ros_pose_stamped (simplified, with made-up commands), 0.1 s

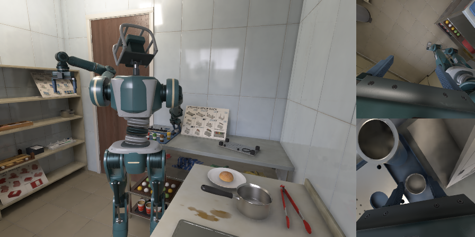R 659 -300 30, 24 -24 -94, -71 -70 -1, 61. L 154 472 425, 0 0 -100, 0 -100 0, 110. Base. Camera -1039 -165 519, 97 -8 -22, -8 -100 3
right_pose: {position: {x: 0.6588, y: -0.2996, z: 0.0299}, orientation: {x: 0.908, y: -0.381, z: 0.161, w: 0.064}}
right_gripper: {position: 0.0607}
left_pose: {position: {x: 0.1542, y: 0.4719, z: 0.4252}, orientation: {x: -1.000, y: 0.000, z: 0.000, w: 0.000}}
left_gripper: {position: 0.1100}
base: {forward: 0.0000, left: 0.0000, turn_left: 0.000}

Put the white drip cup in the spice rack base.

right_pose: {position: {x: 0.6587, y: -0.2991, z: 0.0300}, orientation: {x: 0.908, y: -0.381, z: 0.161, w: 0.064}}
right_gripper: {position: 0.0207}
base: {forward: 0.0000, left: -0.0001, turn_left: 0.000}
